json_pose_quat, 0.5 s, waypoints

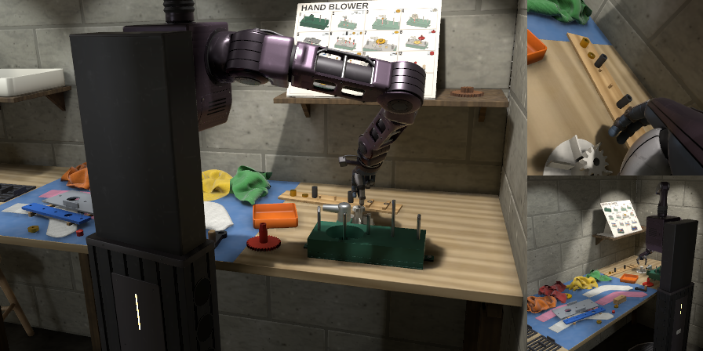R 446 -262 78, 0 0 -100, 85 53 0, 47, tips 13 10 104, 20 69 105, 5 69 105, -8 34 56, -18 33 50. Base. Camera -890 -747 579, 82 49 -29, 50 -87 -4
{"arm": {"position": [0.446, -0.262, 0.078], "rotation": [0.003, -0.485, -0.874, -0.001], "gripper": 0.047, "thumb": [0.013, 0.010, 0.104], "index": [0.020, 0.069, 0.105], "middle": [0.005, 0.069, 0.105], "ring": [-0.008, 0.034, 0.056], "little": [-0.018, 0.033, 0.050]}, "base": [0.000, 0.000, 0.000]}

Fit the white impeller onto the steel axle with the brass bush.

{"arm": {"position": [0.447, -0.262, 0.049], "rotation": [-0.001, -0.485, -0.875, 0.000], "gripper": 0.048, "thumb": [0.013, 0.009, 0.105], "middle": [0.005, 0.070, 0.105], "ring": [-0.008, 0.033, 0.055], "little": [-0.018, 0.032, 0.050]}}
